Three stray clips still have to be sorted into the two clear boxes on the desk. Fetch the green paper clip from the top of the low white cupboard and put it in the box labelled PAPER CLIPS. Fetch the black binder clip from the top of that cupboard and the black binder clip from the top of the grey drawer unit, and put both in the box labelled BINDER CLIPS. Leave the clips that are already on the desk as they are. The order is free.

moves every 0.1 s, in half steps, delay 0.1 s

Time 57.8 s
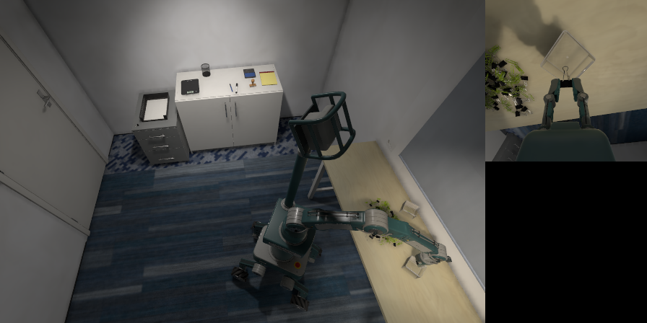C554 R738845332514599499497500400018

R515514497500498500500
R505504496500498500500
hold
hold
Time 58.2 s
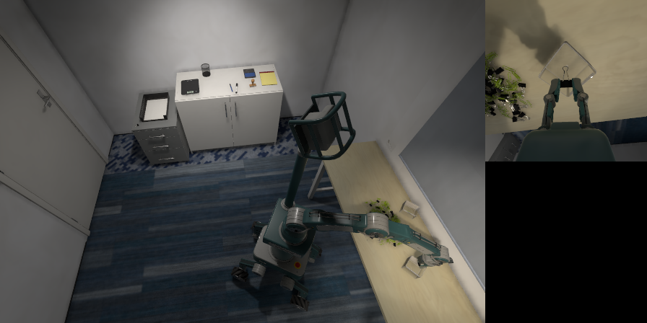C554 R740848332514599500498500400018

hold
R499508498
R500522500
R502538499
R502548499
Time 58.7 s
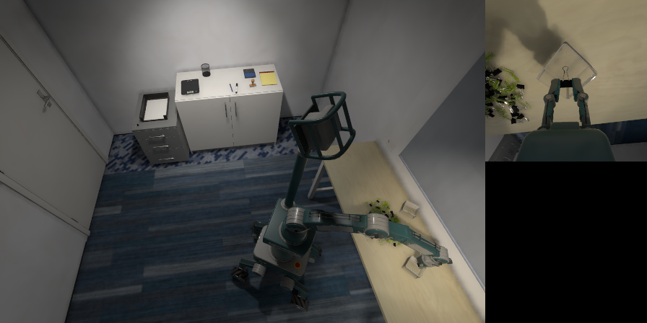C554 R740850332513599500498500400018

R502554499
R502550499
R500538500
R499524498
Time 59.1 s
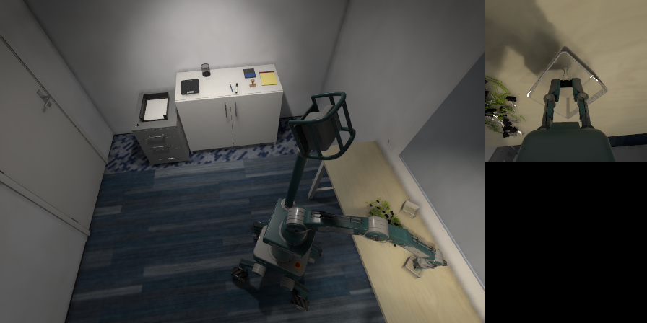C554 R741863332513599500498500400018

R499510498
R497504500500500500510
R497500500500500500508
hold
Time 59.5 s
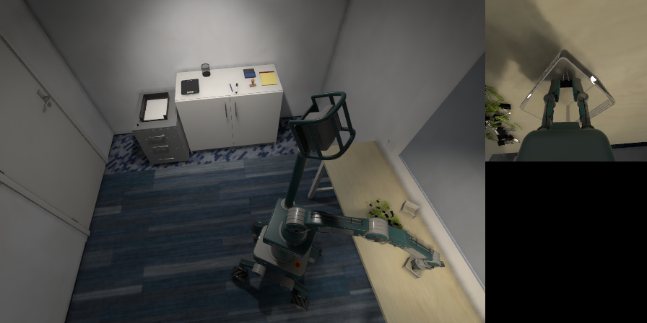C554 R742866332514599500498500400020

hold
hold
hold
R497482500
R496466501
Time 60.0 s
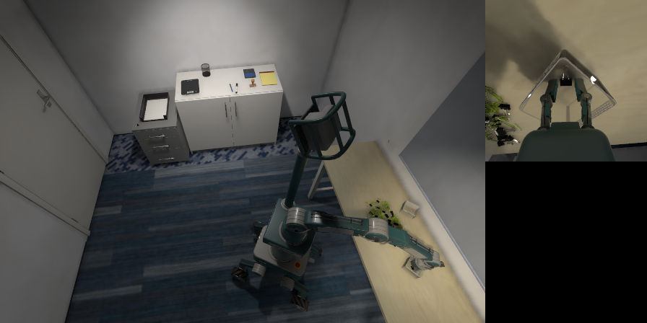C554 R742866332513599500498500400026

R494446499
R494432499
R490424500
R481428501499500498509
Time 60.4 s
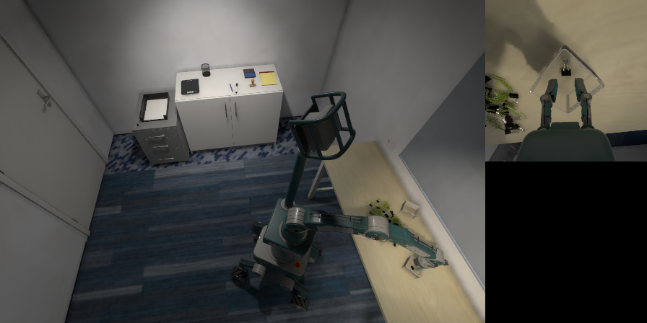C554 R741854332514599500498500400026

R454444509499504496500
R425462516499510496500
R408474520499512496500
R404480521500512493500
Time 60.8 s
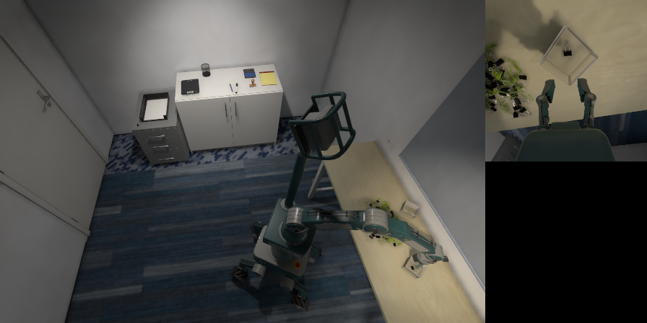C554 R731844334516599498495499400035

R404484521500510493500
R403484519499510496500
R401484521499512496500
R402484522500512493500
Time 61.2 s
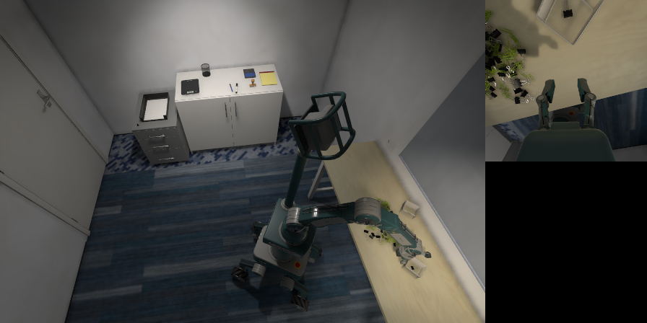C554 R708841339522598496485499401035

R404486521500510493500
R405486520499510496500
R410486519499510496500
R420486519499510496500
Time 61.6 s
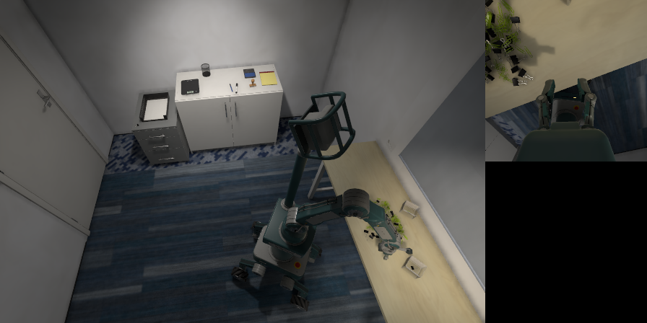C554 R687838343526596493477500403035

R442490513500508497500
R465494506499504498500
R482496503
hold
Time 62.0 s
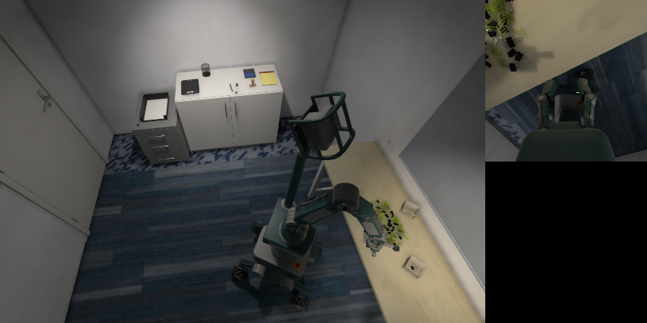C554 R677837346529595492472500404035

hold
hold
B499501501
B495503505
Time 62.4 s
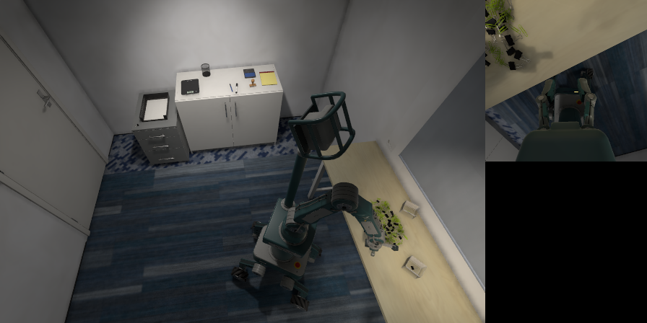C554 R676837346528595491472499404035

B488506510
B482510516
B476513522
B470515527
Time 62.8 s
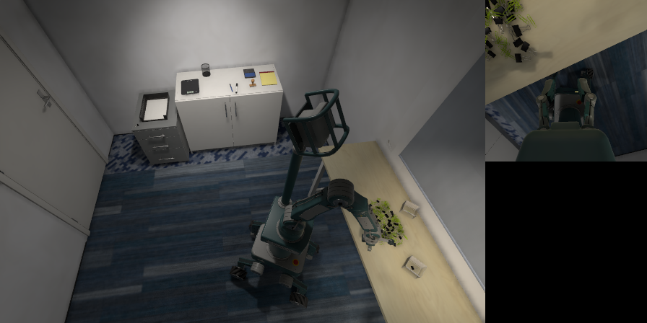C554 R672837357529596493477500403035

B465517531
B460519536
B455521541
B451523545
